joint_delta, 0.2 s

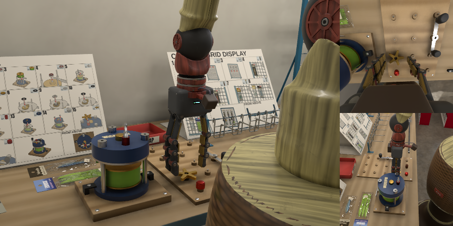R joints 39 2 48 113 1 16 0, 317 -232 54, 1 0 -100, -64 -77 0, 68. Torso joints 271. Camera 84 472 385, 36 -89 -28, -93 -38 2

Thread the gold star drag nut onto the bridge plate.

R500513509492501486500500
